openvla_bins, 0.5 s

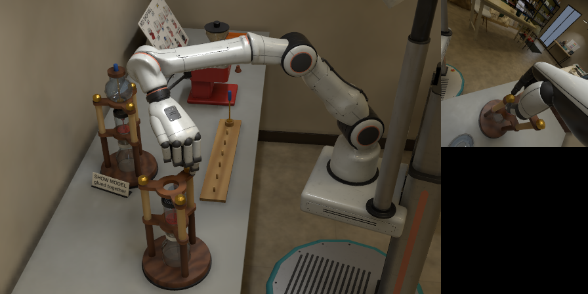R -92 49 1486, 5 82 57, 55 45 -70, 15, tips 22 42 177, 23 92 179, 10 63 99, -14 59 88, -30 57 79. Base. Camera 1244, -1 -81 -59

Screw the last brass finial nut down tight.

128 128 128 128 128 128 0 116 139 127 139 118 127 128 128 128 128 128 128 128 128 128 128 128 128
